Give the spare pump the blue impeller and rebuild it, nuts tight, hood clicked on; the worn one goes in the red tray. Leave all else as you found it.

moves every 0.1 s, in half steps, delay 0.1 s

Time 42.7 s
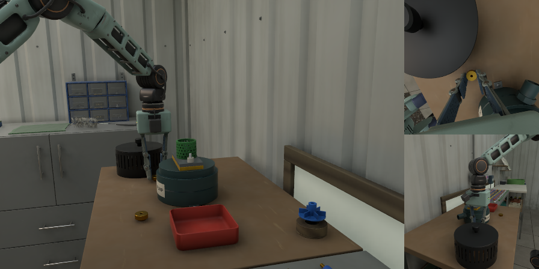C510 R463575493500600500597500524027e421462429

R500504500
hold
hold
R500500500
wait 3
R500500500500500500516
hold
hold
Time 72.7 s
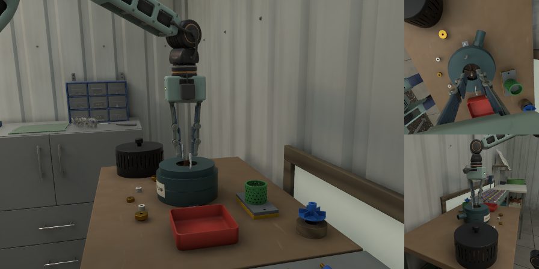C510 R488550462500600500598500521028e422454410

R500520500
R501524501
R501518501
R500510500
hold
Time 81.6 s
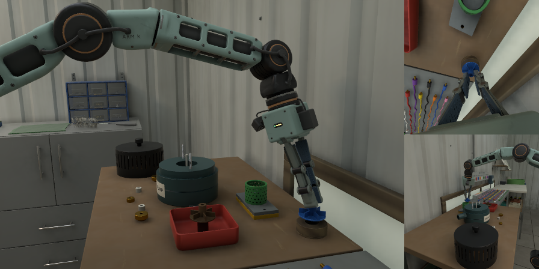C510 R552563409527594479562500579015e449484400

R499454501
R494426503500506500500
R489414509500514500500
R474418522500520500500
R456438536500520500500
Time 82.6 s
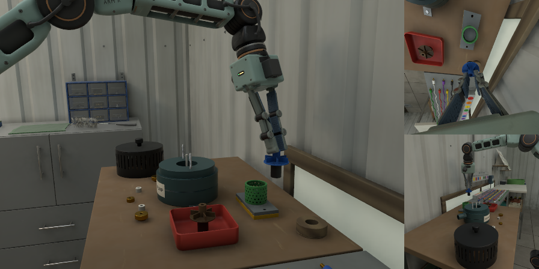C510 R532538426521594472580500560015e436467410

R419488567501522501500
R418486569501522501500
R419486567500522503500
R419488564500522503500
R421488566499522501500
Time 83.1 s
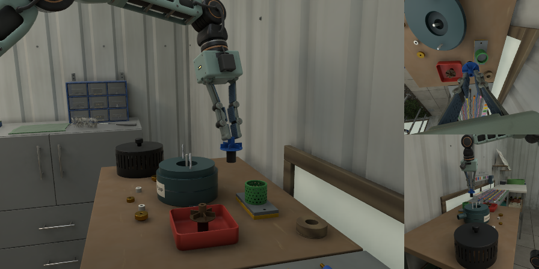C510 R510535444515594469591500542015e426460418

R422486564500522500500
R426488563501520501500
R436494552501518501500
R451502542499514501500
R469512525499510501500
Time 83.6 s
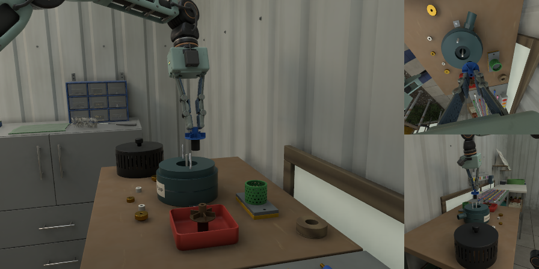C510 R491532461509594467597500525015e420459425

R485520513501506501500
R496516504
hold
hold
hold
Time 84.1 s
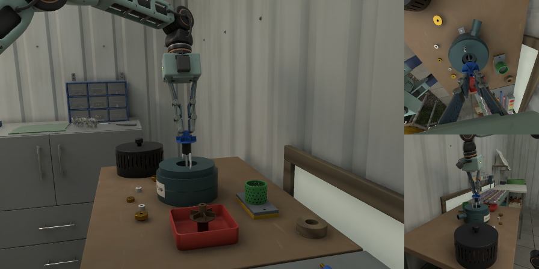C510 R488535463507594467598500521015e420459426

hold
R500500500
R499504501
R499508501
R500510500
R500510500
R500510500
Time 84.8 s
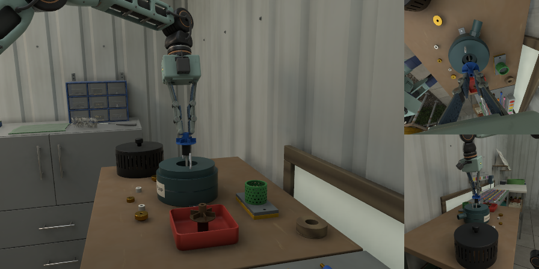C510 R488537463507594467598500521015e420460426

R500506500
hold
hold
R500514500
R500528500
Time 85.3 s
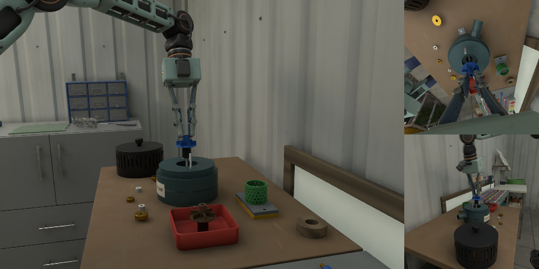C510 R488538464507594467598500521015e420460426

R500536500
R500538500
R500540500
R500538500
R500532500
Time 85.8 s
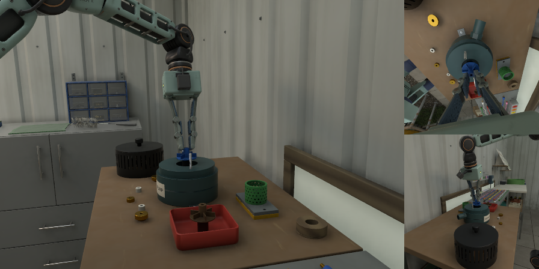C510 R488548464507594467598500521015e422462427

R500526500
R500520500
R500514500
hold
R499502501
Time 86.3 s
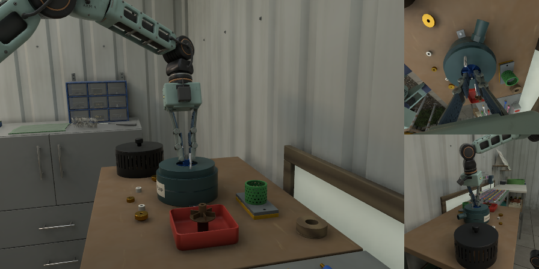C510 R488554463507594467598500521015e423463428

hold
hold
R500504500500500500513
hold
hold
R500498500
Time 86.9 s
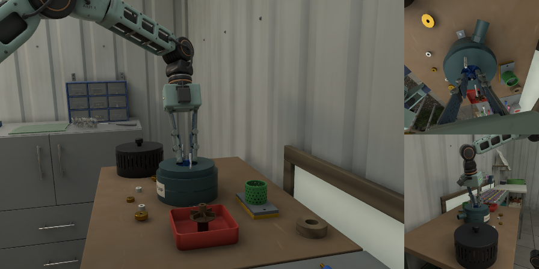C510 R488555464507594467598500521028e422463428

R500486500
R500464500
R496446499501500501500
R484442496504500501500
R461462489510500501500
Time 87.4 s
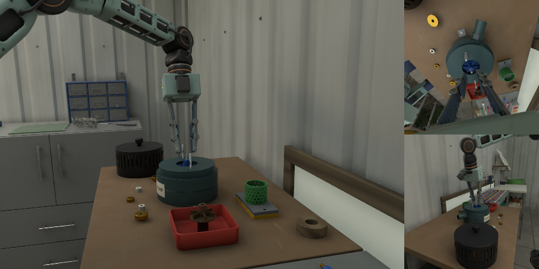C510 R486545463507595468598500521028e420459425

R433496479516500504500
R411522473517500505500
R401532472517500505500
R405538473517500505507
R417548475519500506500
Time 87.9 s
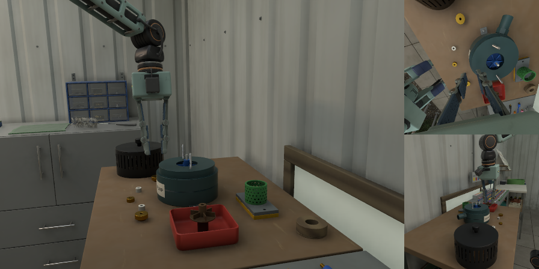C510 R464549457505599483598499521030e405444411

R431566480519500506500
R453582487517500505500
R471582493514500505500
R486568495512500505500
R496542499509500502500
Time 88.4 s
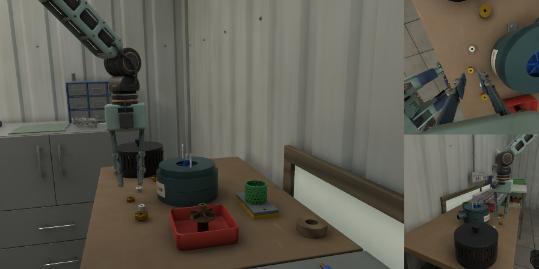C510 R452569454501600498598500521035e404443407

hold
R500504500
hold
hold
R500510500
R500522500
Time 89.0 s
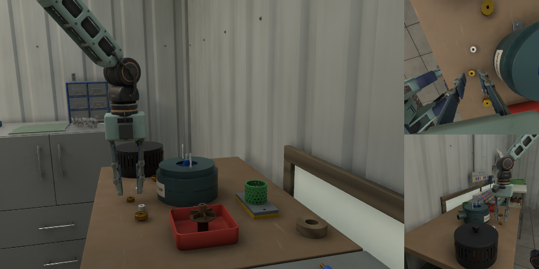C510 R452571454500600500598500521035e405443407

R500524500
R499518501
R499510501
R500504500
hold
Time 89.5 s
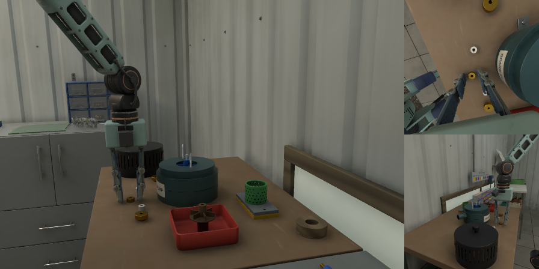C510 R452576454500600500598500521035e407445409

R500500500500500500479
hold
hold
hold
hold
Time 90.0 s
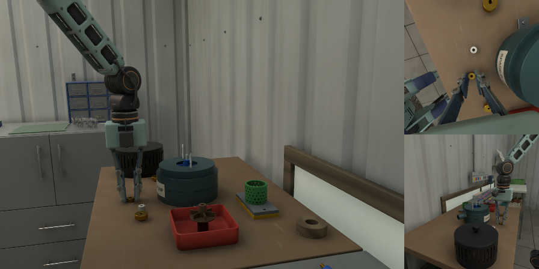C510 R452576454500600500598500521019e407445409

hold
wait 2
R500478500
R503452500
R509426502
R519412503
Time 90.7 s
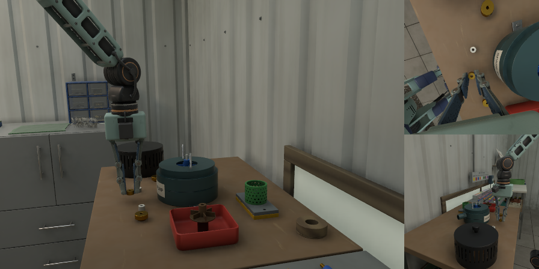C510 R453567454501600500598499521019e403442406

R536414508
R554430515
R574450519
R589462522
R594470521
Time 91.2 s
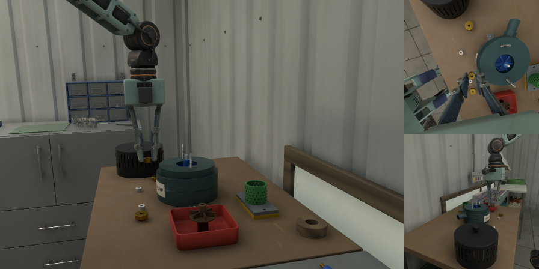C510 R469549458500600500598500521019e407444406

R589474522
R574480519
R562488516
R539504508
R520516505
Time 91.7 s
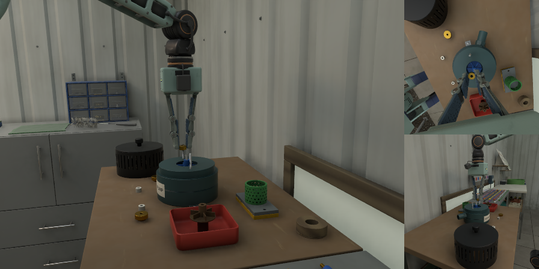C510 R487545462500600500598500521019e420452411

R506514503
hold
R500500500
hold
hold
R499502501
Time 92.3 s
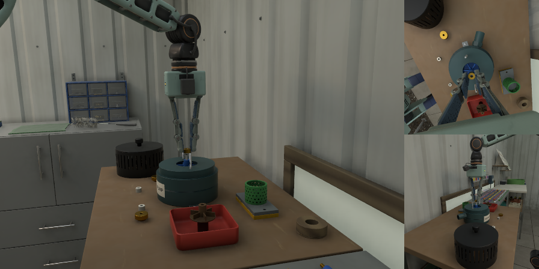C510 R488547462500600500598500521019e420453411

R499506501
R499508501
R500510500
R500512500
R500512500
